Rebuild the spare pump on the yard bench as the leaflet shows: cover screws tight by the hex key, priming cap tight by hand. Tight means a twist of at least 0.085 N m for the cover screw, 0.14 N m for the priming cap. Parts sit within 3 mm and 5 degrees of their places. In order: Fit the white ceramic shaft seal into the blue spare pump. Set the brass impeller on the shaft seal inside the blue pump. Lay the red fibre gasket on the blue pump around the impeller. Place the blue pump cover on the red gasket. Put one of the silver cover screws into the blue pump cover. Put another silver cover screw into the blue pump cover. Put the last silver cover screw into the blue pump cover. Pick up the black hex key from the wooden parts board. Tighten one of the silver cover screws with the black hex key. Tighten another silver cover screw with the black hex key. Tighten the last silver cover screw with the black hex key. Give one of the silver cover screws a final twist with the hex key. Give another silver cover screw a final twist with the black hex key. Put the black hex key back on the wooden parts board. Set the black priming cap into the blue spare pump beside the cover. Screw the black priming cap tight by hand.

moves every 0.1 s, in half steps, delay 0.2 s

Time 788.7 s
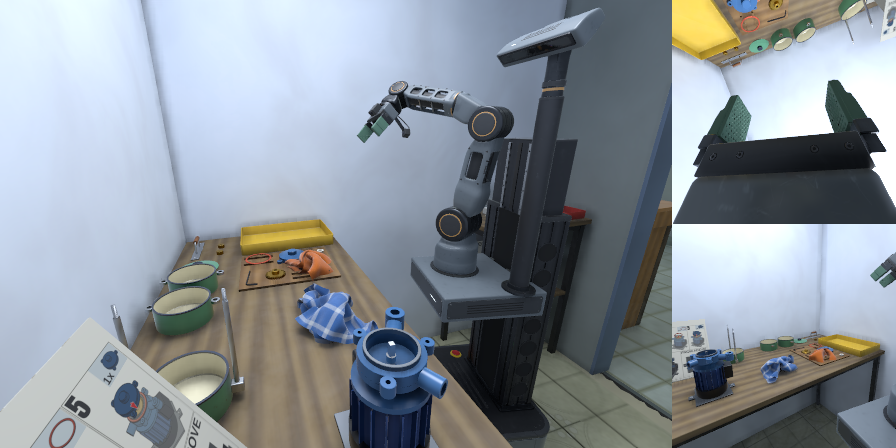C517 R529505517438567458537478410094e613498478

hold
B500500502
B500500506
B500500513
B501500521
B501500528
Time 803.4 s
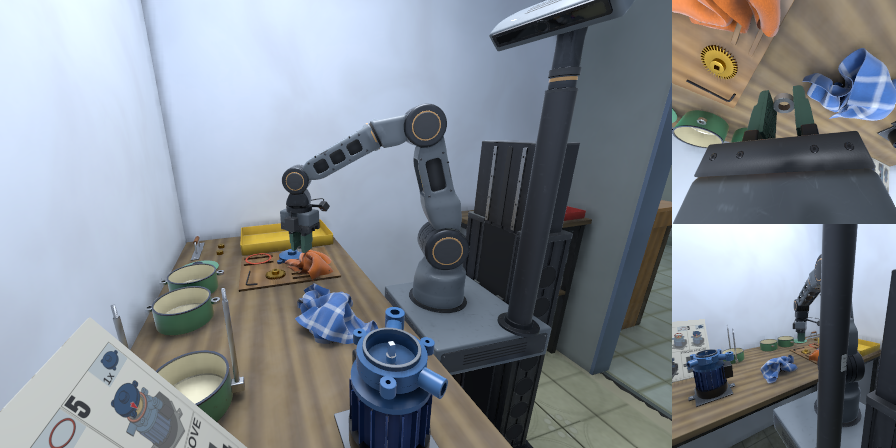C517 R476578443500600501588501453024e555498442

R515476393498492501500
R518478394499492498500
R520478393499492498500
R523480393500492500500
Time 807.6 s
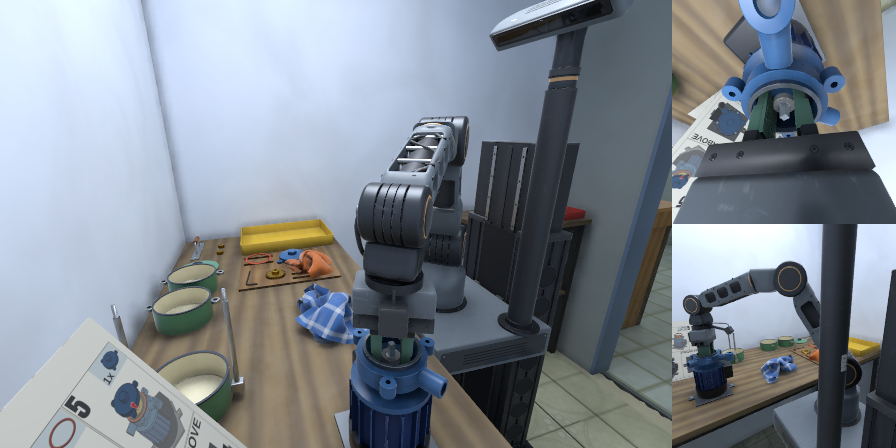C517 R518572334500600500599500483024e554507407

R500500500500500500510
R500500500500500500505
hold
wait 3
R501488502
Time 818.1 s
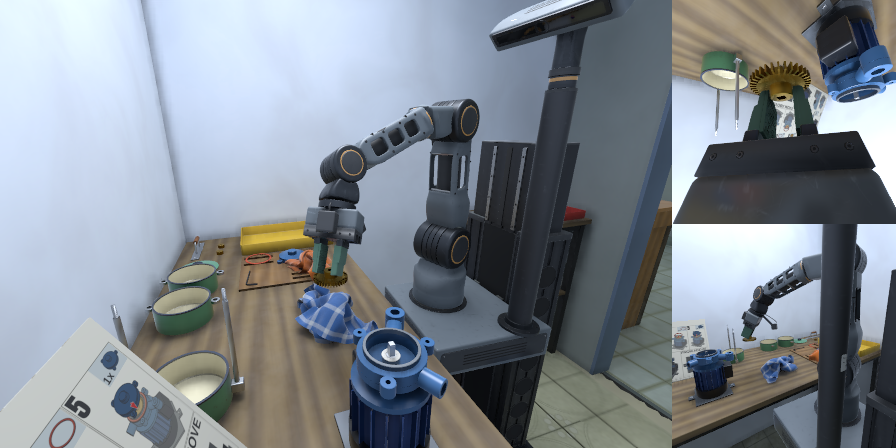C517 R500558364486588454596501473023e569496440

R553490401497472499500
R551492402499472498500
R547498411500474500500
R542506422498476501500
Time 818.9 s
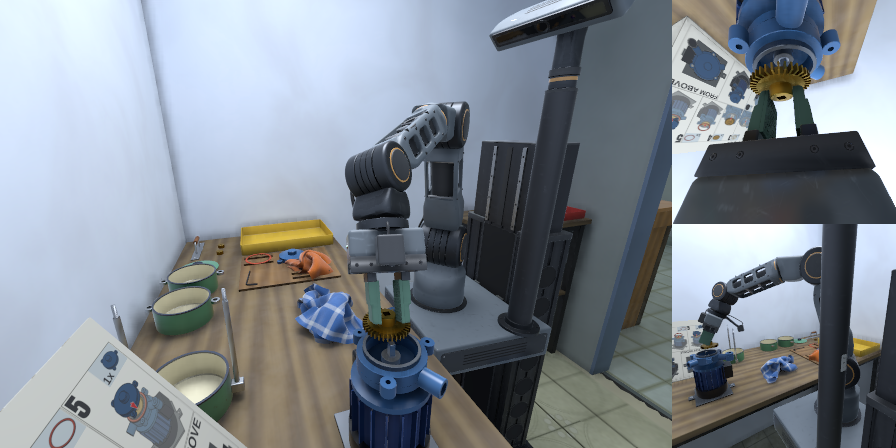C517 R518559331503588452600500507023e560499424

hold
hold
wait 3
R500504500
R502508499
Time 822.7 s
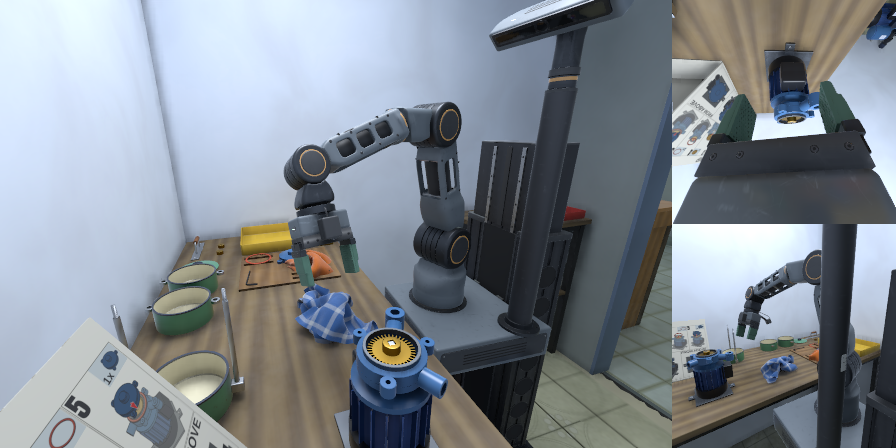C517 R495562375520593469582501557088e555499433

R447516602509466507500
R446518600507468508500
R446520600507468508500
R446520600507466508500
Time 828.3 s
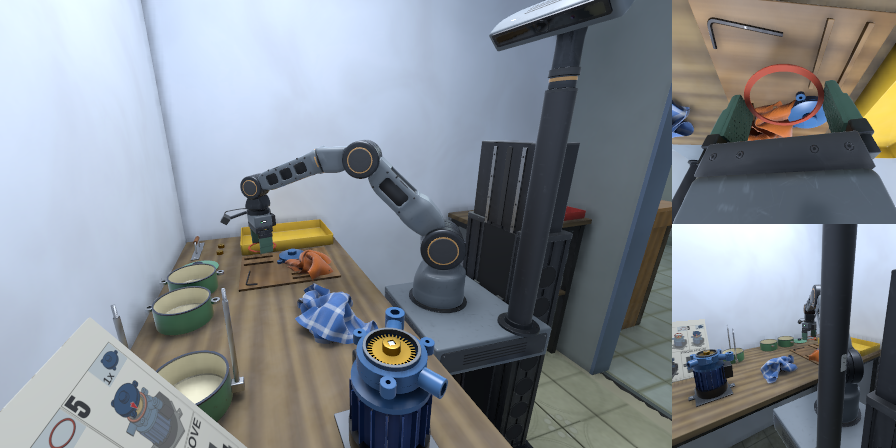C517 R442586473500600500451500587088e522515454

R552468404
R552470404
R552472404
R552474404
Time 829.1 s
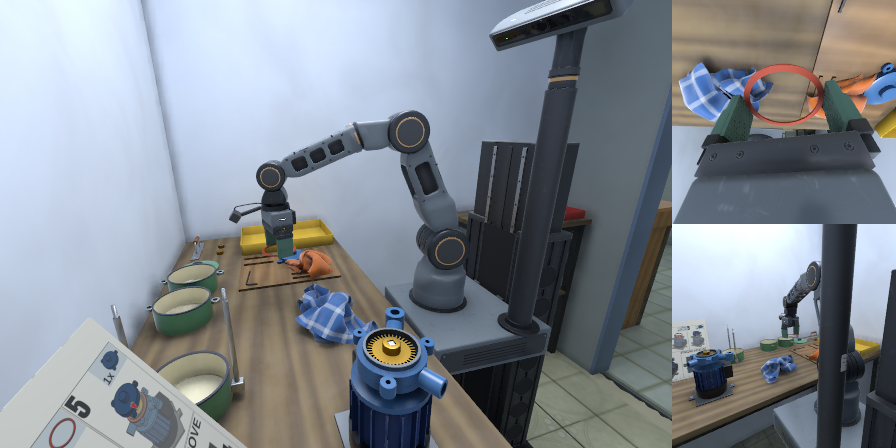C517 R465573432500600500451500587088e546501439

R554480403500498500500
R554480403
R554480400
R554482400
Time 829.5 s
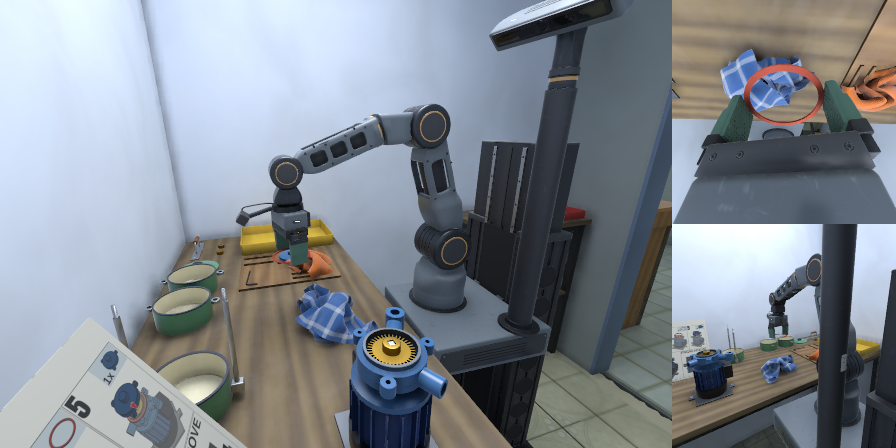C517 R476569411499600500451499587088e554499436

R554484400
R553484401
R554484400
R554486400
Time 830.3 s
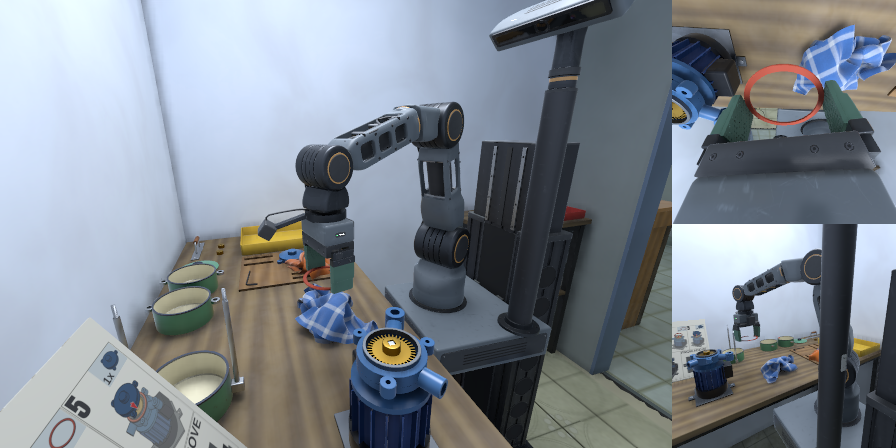C517 R499562369499600500451500587088e557499428

R554496400
R554498400
R551502406
R546508417
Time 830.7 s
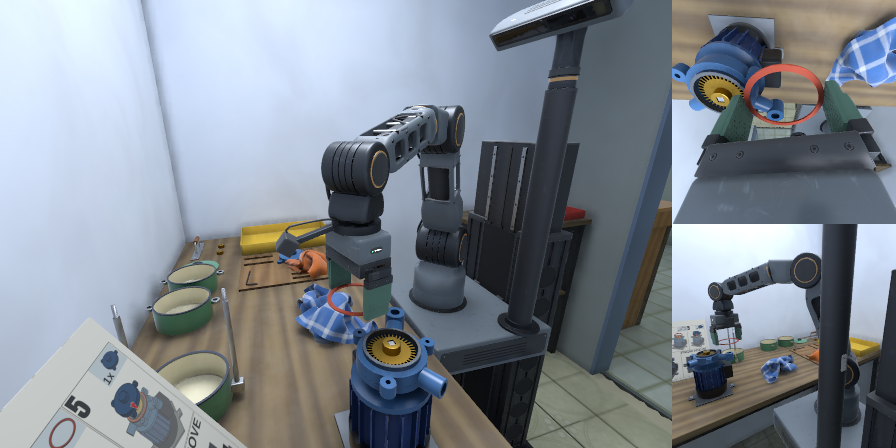C517 R510561347500600500451500587088e556502418

R533520438
R520526463
R508518481
hold
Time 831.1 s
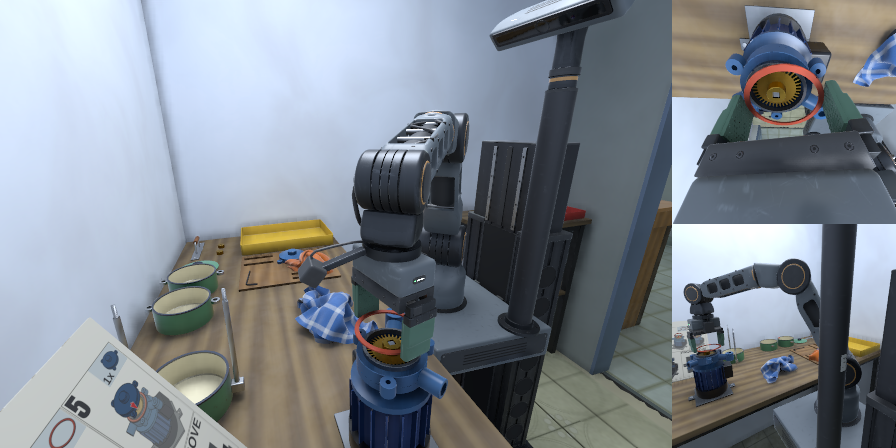C517 R518564334500600500451500587088e555506409

R500500500
hold
hold
hold
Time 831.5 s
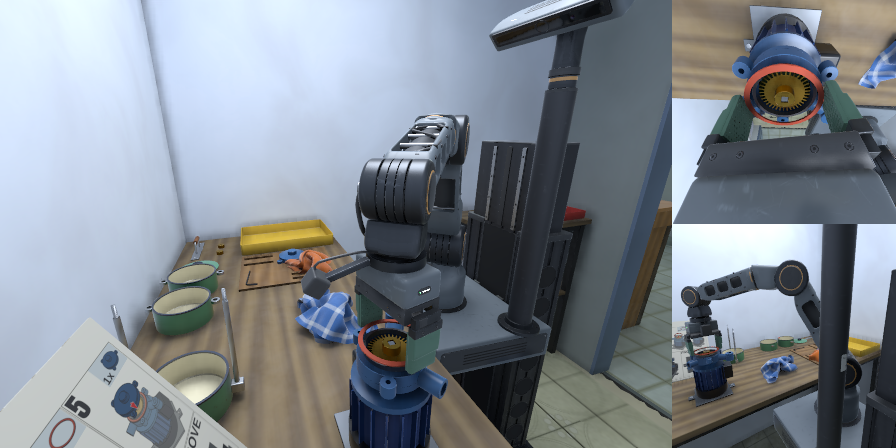C517 R518565333500600499451500587088e555506409

hold
R500502500
R498506501
R497510499502502499500
R497510499
R500506500
R502504503
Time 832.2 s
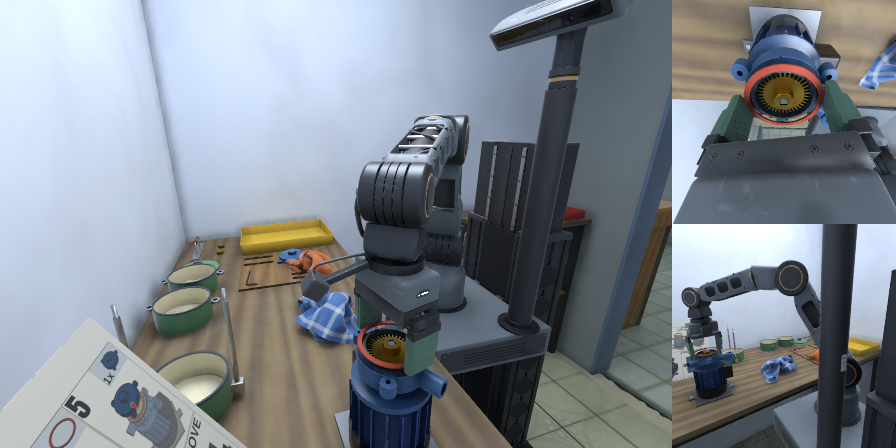C517 R517567333500600500451500587088e555506408

hold
R502502499
R499504498
R499508498
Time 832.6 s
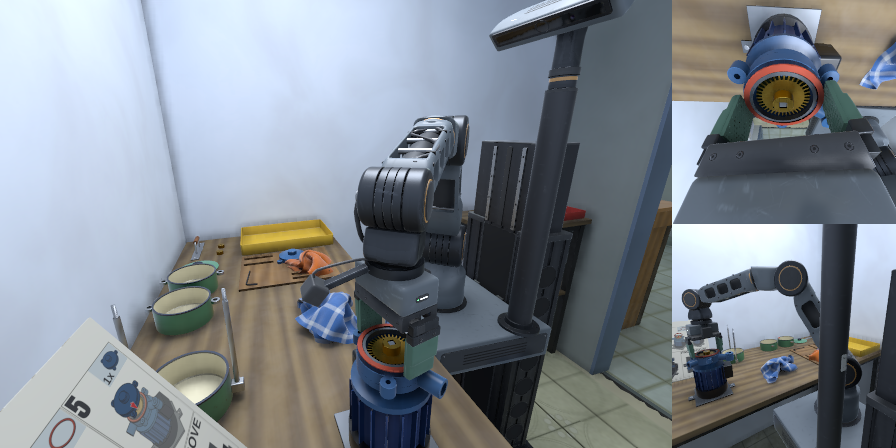C517 R518567334500600500451500587088e555506408

R498506501
hold
R500502500
hold
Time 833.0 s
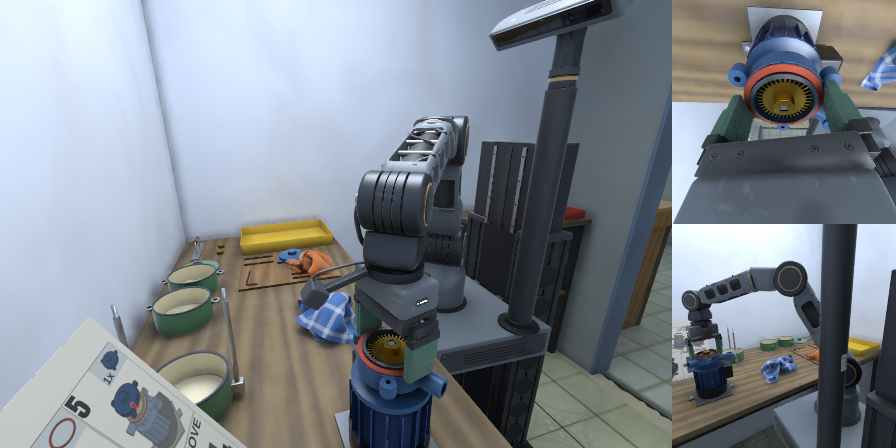C517 R518568333500600500451500587088e555506408

R500502500500500500506
hold
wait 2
R498498501
R493482504500496500500
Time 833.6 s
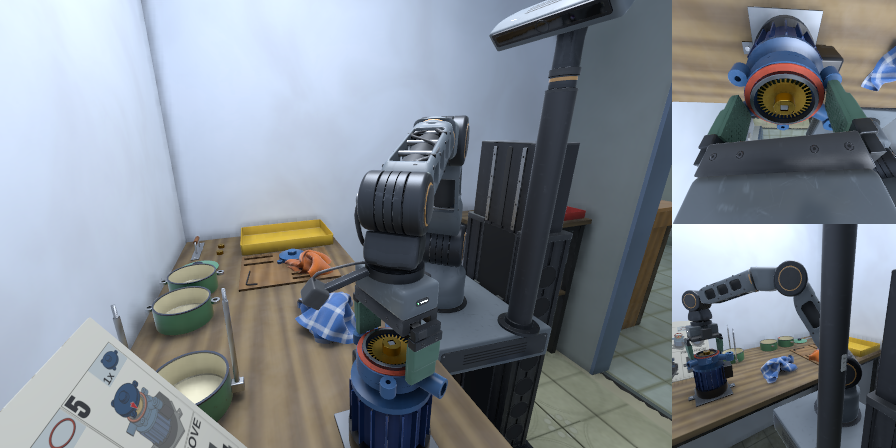C517 R518568333500600500451500587094e555506408

R484464512502492499500
R468464536502484496500
R454476563503476493497
R449488586503472493500
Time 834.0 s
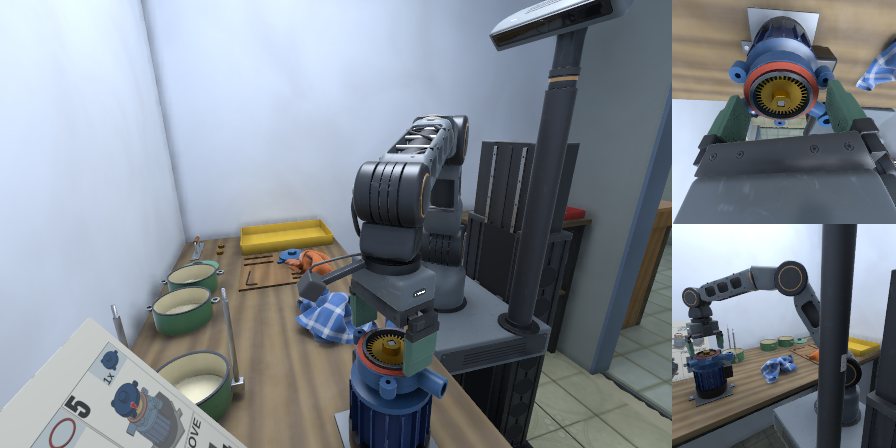C517 R515564335501600501447500585094e554506410

R451494597506468494500
R452500603508466493500
R453502605508466493497
R454504607509468495500
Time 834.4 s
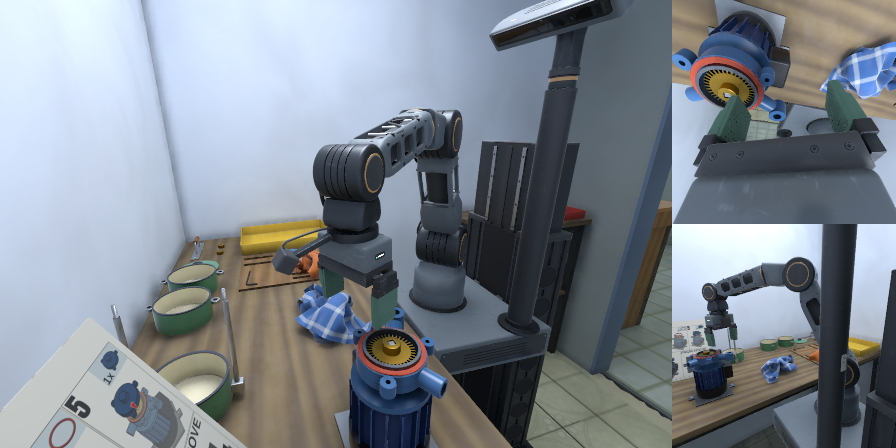C517 R505561354505600504430500571091e553502419

R456506606510468497497
R456508606510466497500
R457510607509466495497
R457510607510466497500
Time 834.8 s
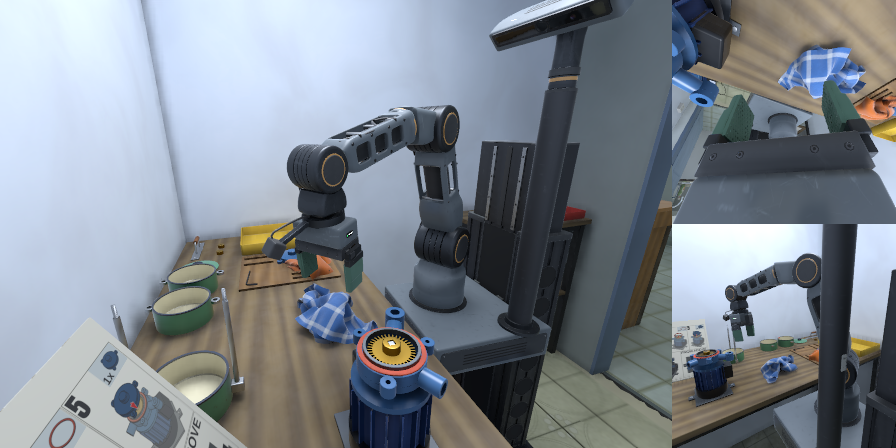C517 R495563377507599511415500552086e554500427

R459512606510466497497
R460512608509466499500
R458514609509466499497
R458514609511466498500
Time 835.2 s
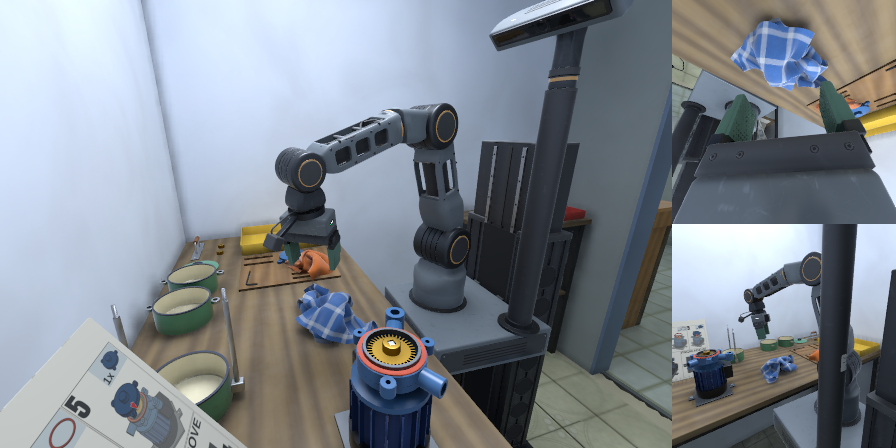C517 R487565400506598519404501529080e555499433

R460514608512468500497
R461516607510468501500
R461516607510466501497
R460518608510466501500
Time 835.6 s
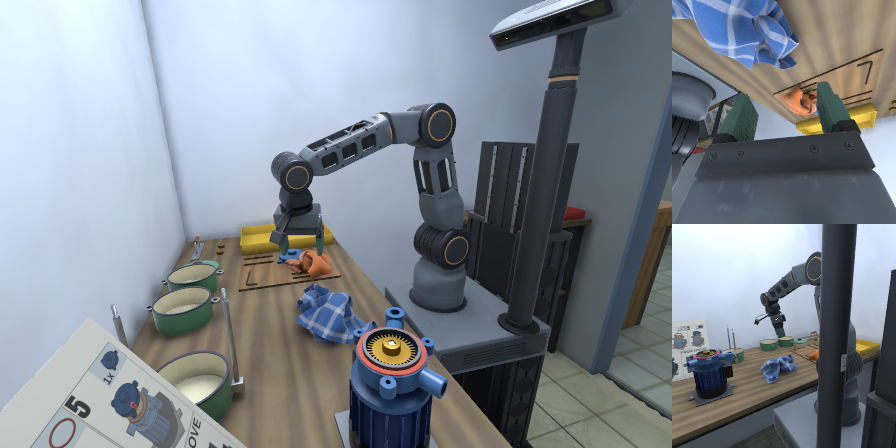C517 R479568423502596526400500505074e554498437

R460520608511466503497
R461522607509466504500
R464522608509466504497
R464522608509466504500
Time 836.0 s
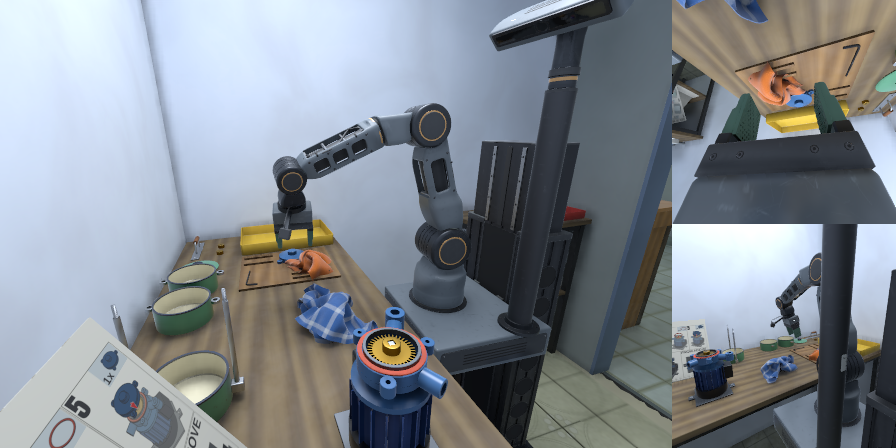C517 R470572446494595532402500480068e553499440

R465526605509466504497
R465530605510466506500
R466530604509466507497
R469534605509466507500
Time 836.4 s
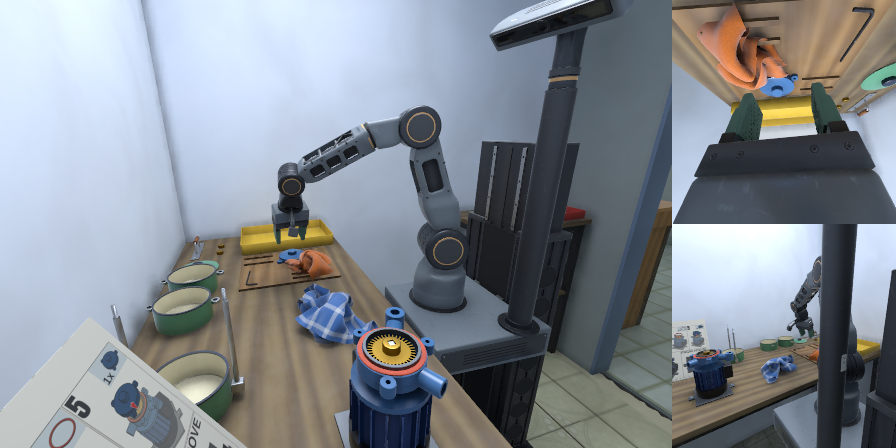C517 R463577469483592535410500456062e548500445

R473538602509468507497
R479542594509468507500
R486546583507470508500
R495548559504478507500
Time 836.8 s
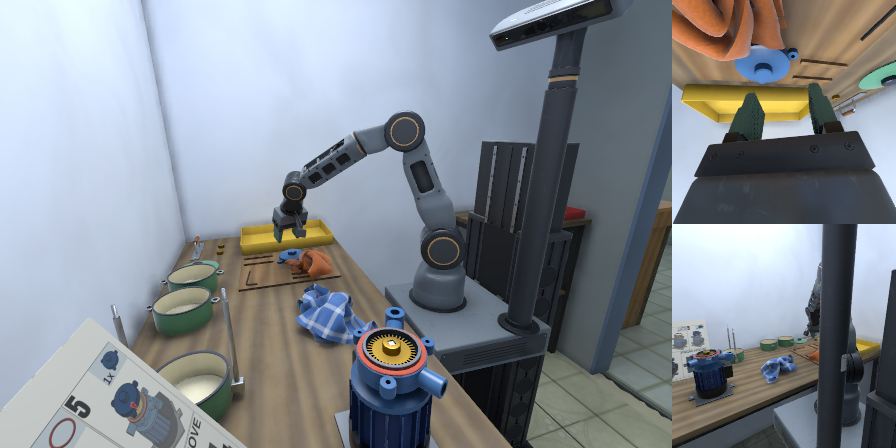C517 R457585491472590534423500436056e543503452

R503546533503484505500
R504528514
hold
hold
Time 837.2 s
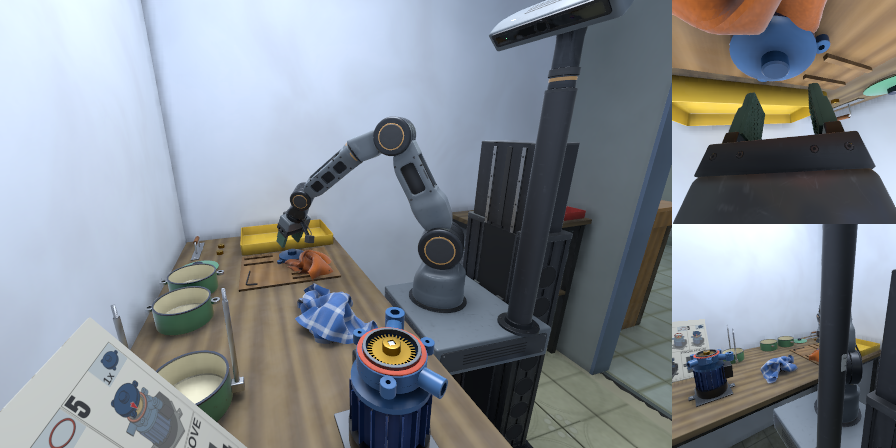C517 R457595502463587532434500425056e539505457

hold
hold
R501514497500498500500
R501526497
R500528500
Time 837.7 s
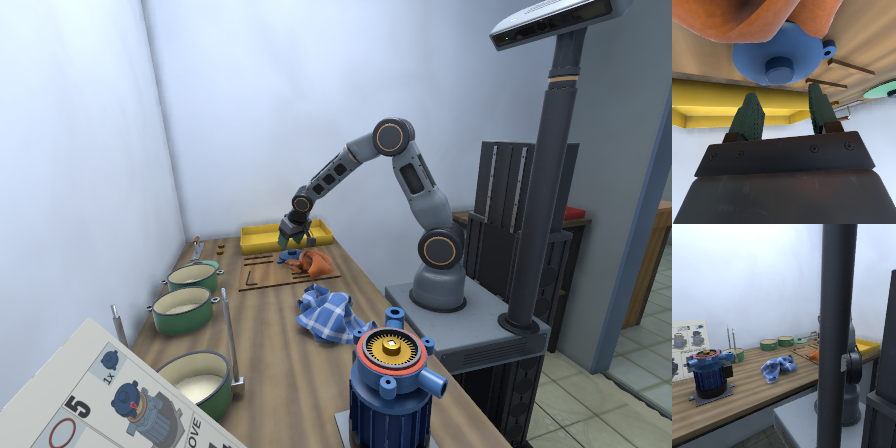C517 R457595502463587532434500425056e539505457

R500522500
R500512500
hold
hold
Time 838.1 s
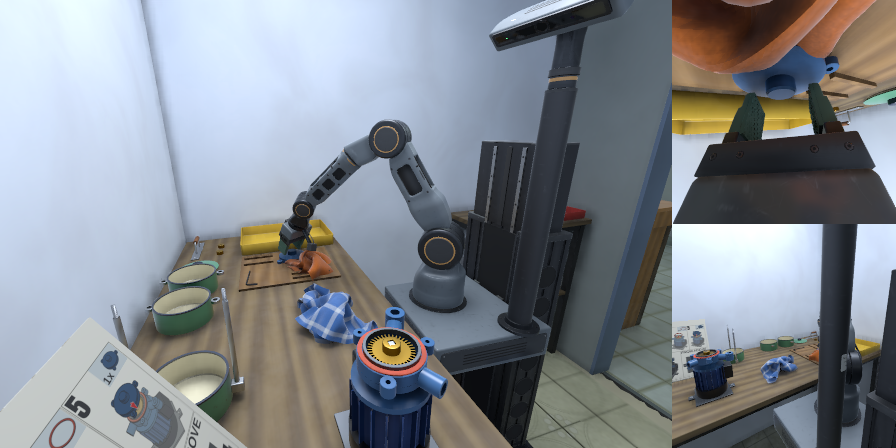C517 R457600502463587532435500424056e537506458

R500500500500500500493
hold
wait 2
R500500500500500500493
hold
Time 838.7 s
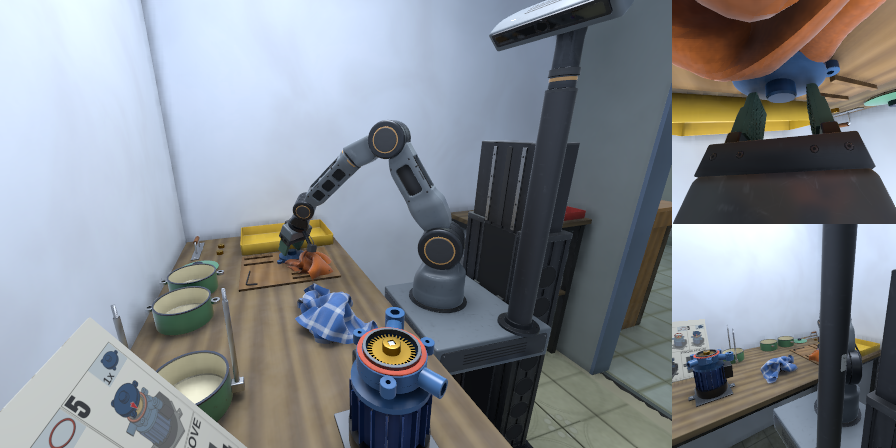C517 R457600502463587532435500424049e537506458

R500500500500500500493
hold
R500500500500500500493
hold
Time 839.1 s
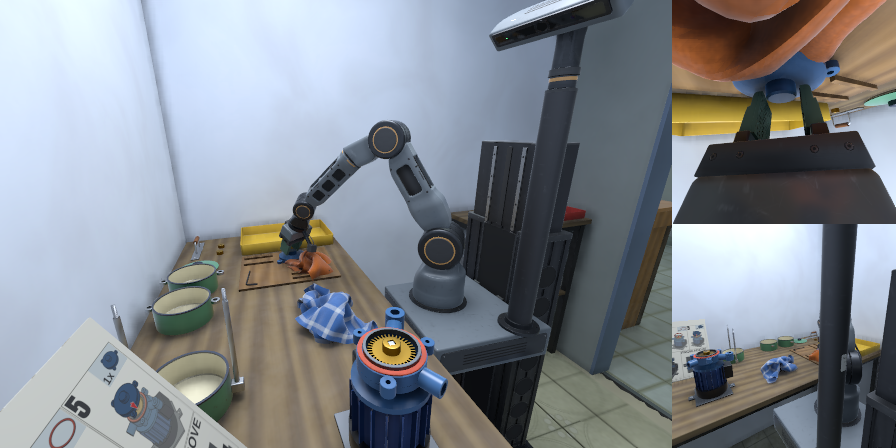C517 R457600502463587532435500424035e537506458

R500500500500500500493
hold
R499496498500500500493
R496482498
R494462494
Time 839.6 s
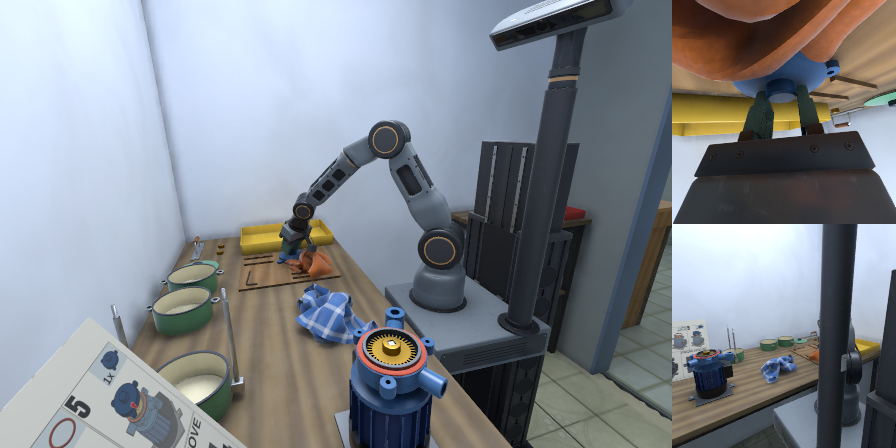C517 R457600502463587532435500424031e537506458

R492448475500496500500
R492442451500494500500
R501442427500492500500
R511446409500490500500
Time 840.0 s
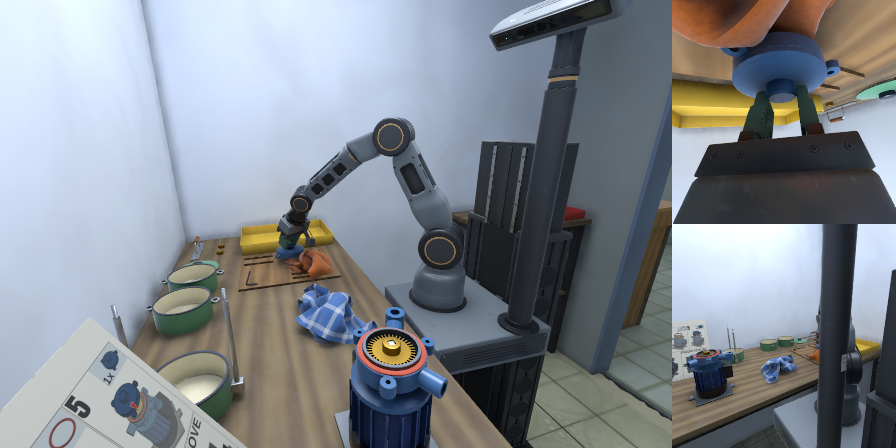C517 R455591496462587531437500423031e541504454

R518452398500490500500
R523456398500490500500
R527460398500490500500
R531462395500490500500
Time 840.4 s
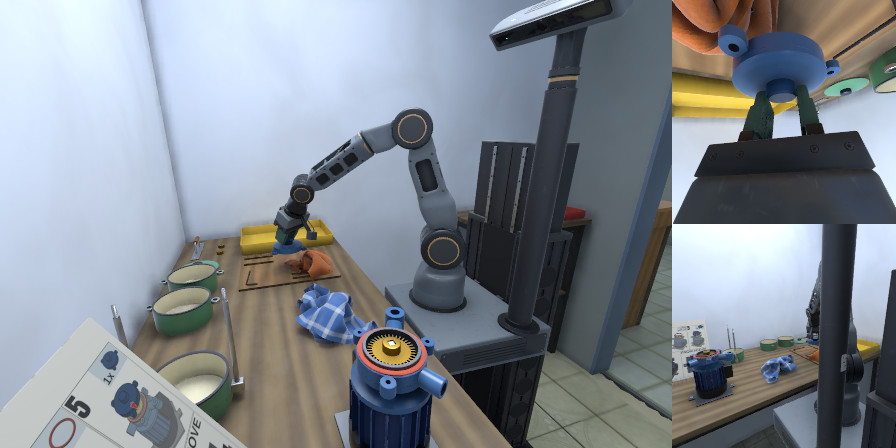C517 R459581476460587528442500418031e552499446

R531464393499490498500
R533466394499490498500
R535470395500490500500
R537470394498488501500
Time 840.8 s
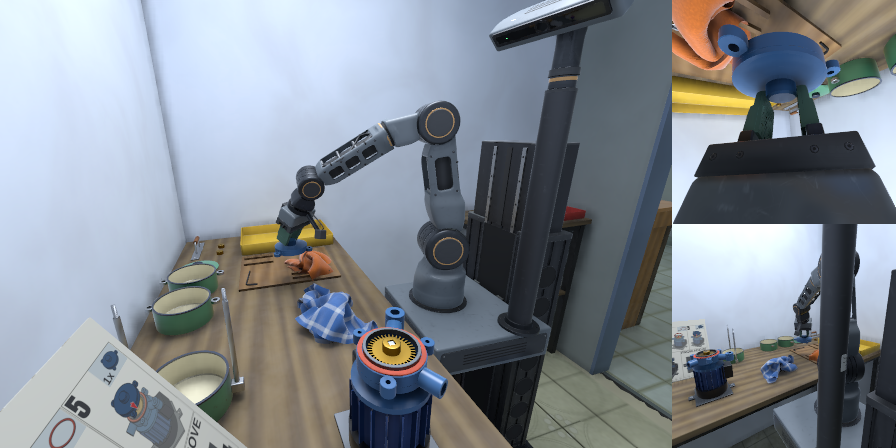C517 R466573450458587525449501414031e563497442

R537470394498488501500
R538472396499490498500
R540474395499490498500
R540474395500490500500
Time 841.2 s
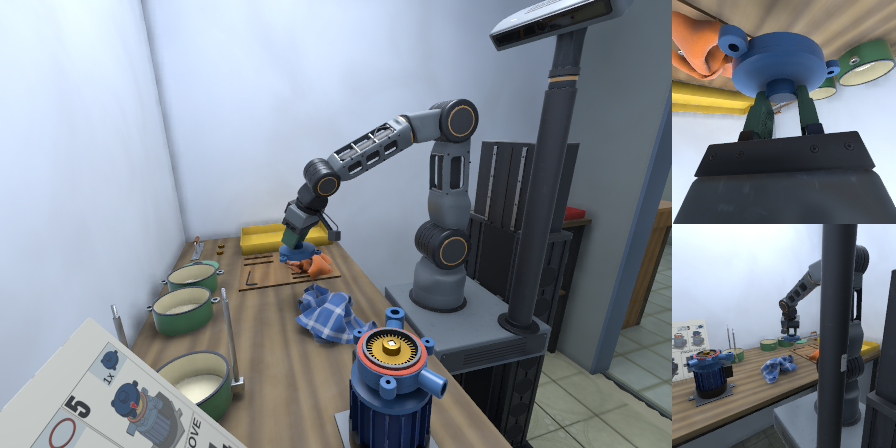C517 R473567430456587522455500410031e571496442

R540474395500490500500
R541474394500490500500
R542476395498488501500
R543478397497490499500
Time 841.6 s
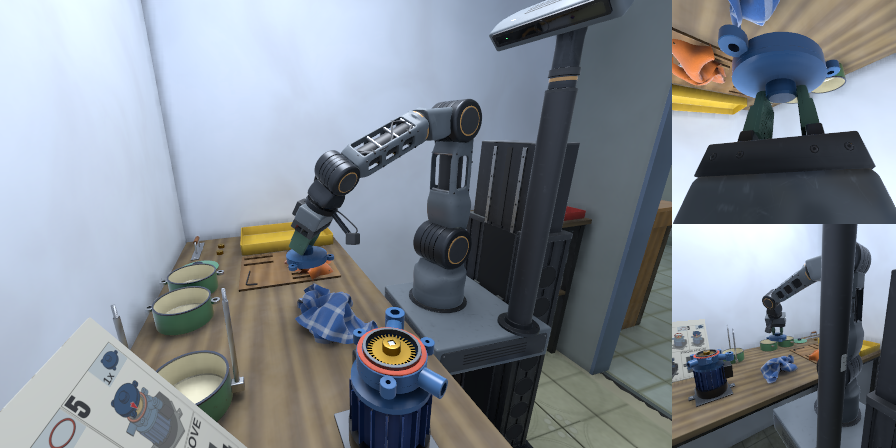C517 R482562408455587519462501408031e572496443

R544478394499490498500
R544480394500490500500
R545482396500490500500
R548482397500490500500
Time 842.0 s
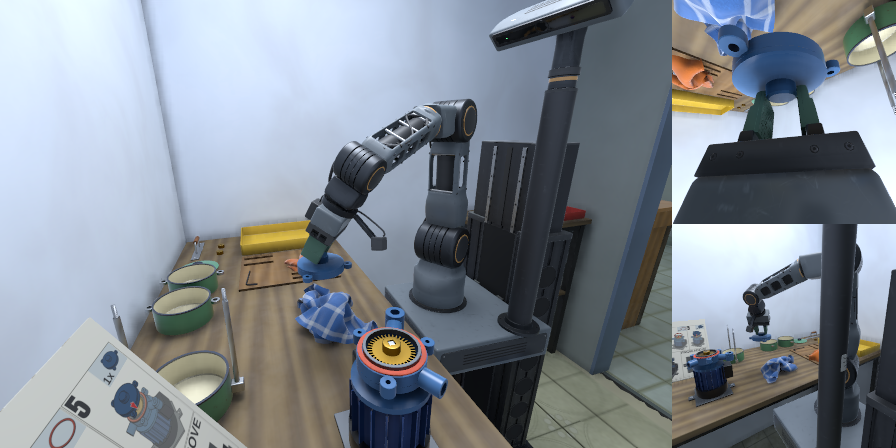C517 R491558386453587515469500405031e569497439

R551482398500488500500
R552484397500488500500
R553486398499490498500
R555488402499490498500
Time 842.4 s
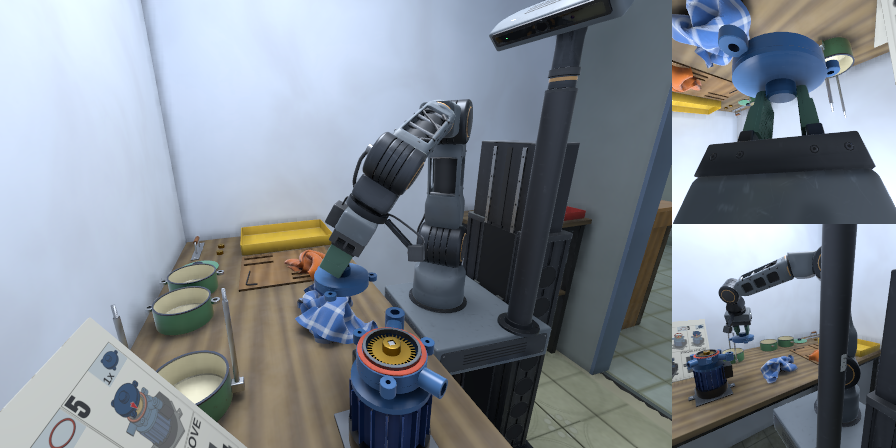C517 R501554364452587512477501403031e565498431

R558492410498490501500
R557498424498492501500
R548506448500494500500
R536512474500496500500
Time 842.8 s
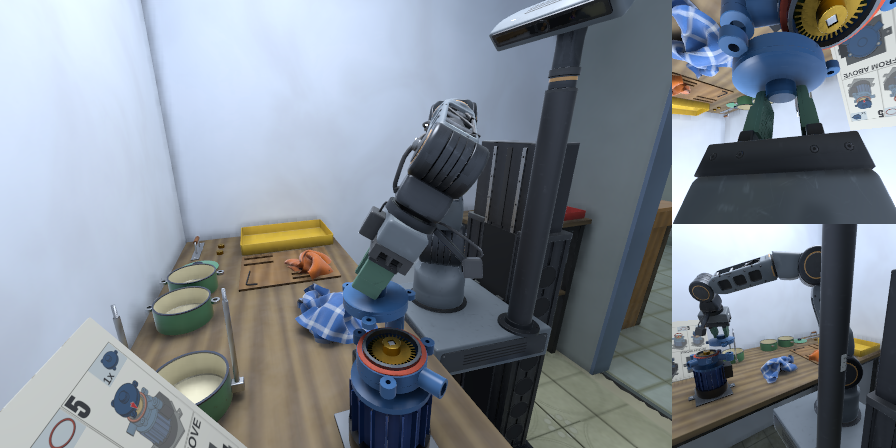C517 R513552345452587508483500401031e564500420

R518510491
R506502499499498498500
hold
hold
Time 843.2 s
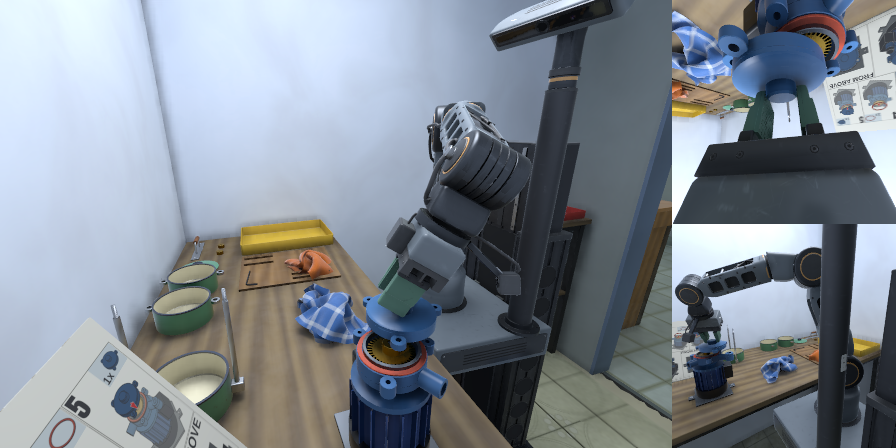C517 R518555341452587507485500401031e565501418

hold
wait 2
R495502487
R487506475
R482508469501500502500
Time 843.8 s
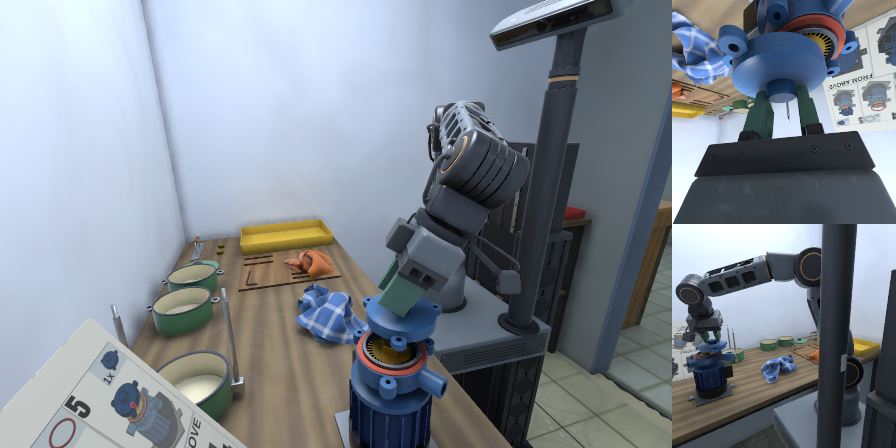C517 R518555340452587507486500401031e564501417

R484506473
R489506481
R495508491
R499512498
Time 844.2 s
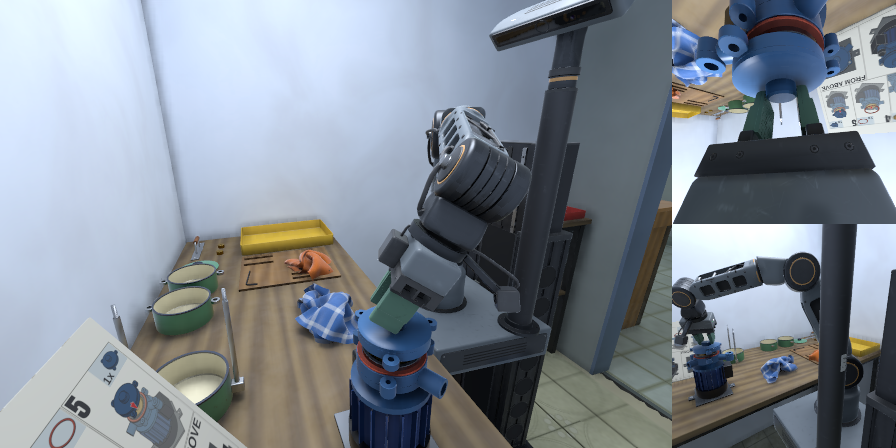C517 R514557334451587507486500401031e562504411

R502514499
R500508500
R500502500
hold
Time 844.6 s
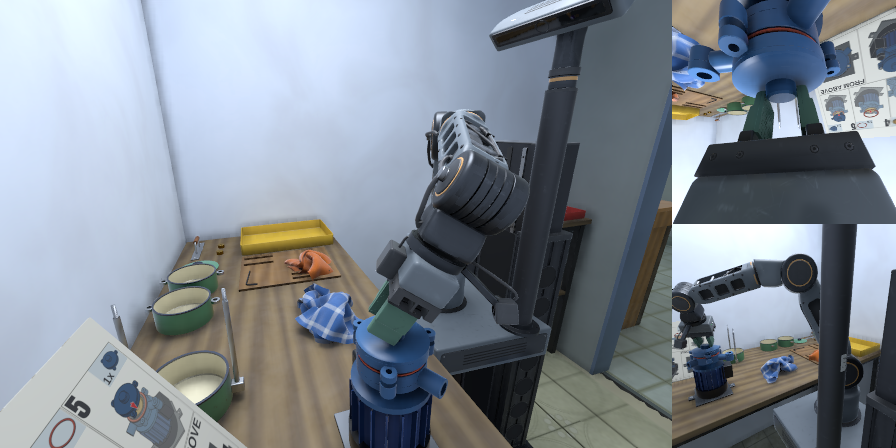C517 R514560334451587507486500401031e562504410

R501500502
R501500502
R501500502
hold
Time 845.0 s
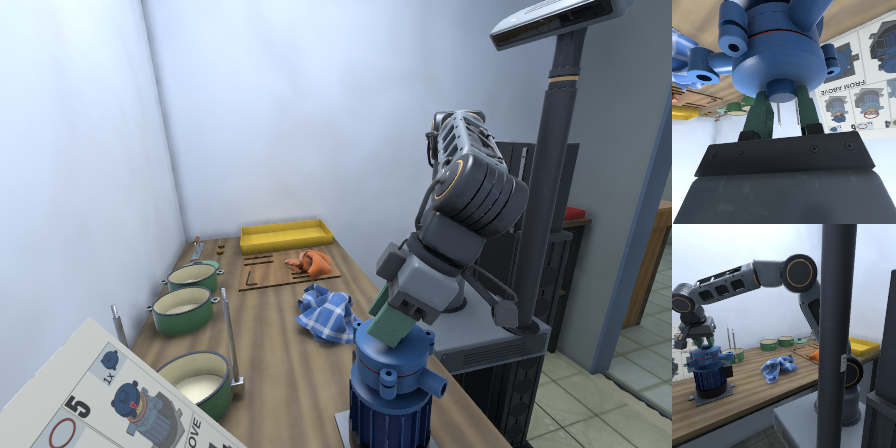C517 R514560334451587507486500401031e562504410

hold
R500498500
hold
R500500500500500500515
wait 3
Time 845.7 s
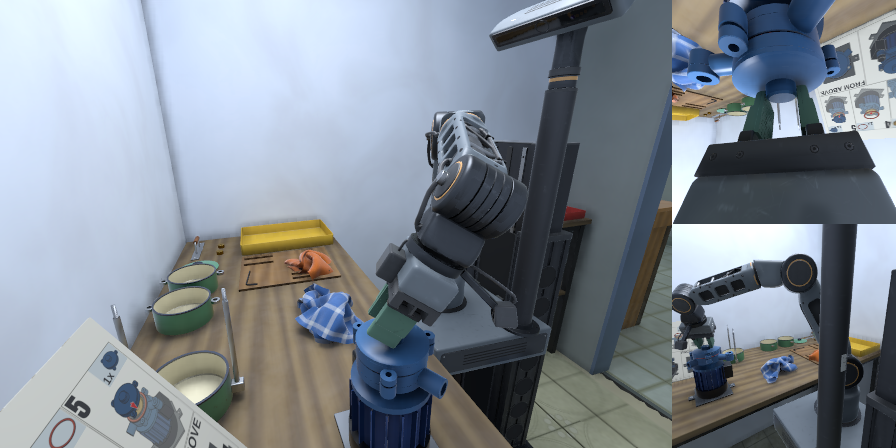C517 R514560334451587507486500401031e562504410

hold
hold
R498498501
R491486501499504498500
R479474503499510498500
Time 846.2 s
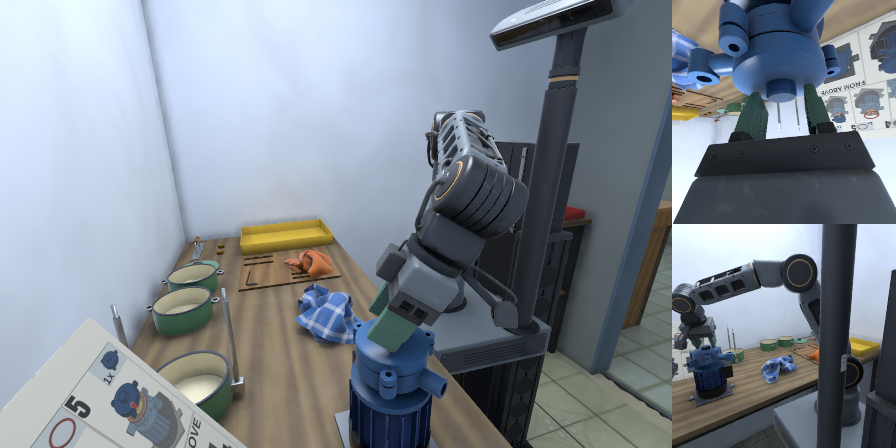C517 R514560334451587507486500401046e562504410

R459478525500520496500
R445490549499528494493
R443500572498532492500
R451506583498534492500
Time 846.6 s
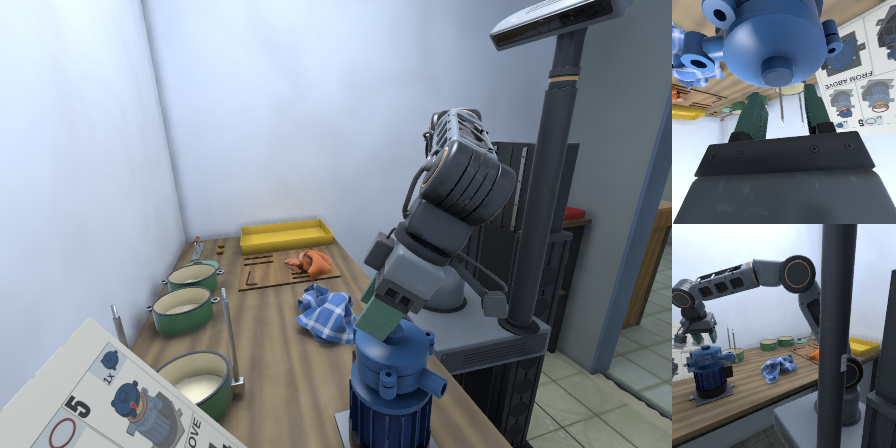C517 R508556337454588512475500403046e559504411

R457510588496536493500
R461512591496536493500
R467514592496536493493
R468514591496536493500
